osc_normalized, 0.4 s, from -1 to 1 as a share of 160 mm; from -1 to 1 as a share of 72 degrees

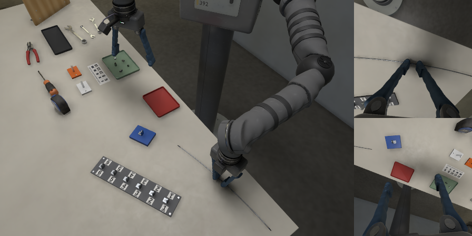R 456 -184 236, 0 0 -100, 0 -100 0, 124. L 665 216 17, 0 0 -100, 41 91 0, 18. Camera 1027 207 777, -56 -23 -79, -37 93 0

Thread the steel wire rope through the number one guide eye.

[0.000, 0.000, 0.000, 0.000, 0.000, 0.000, -1.00, -0.045, 0.091, -0.012, -0.001, 0.000, -0.190, 0.70]
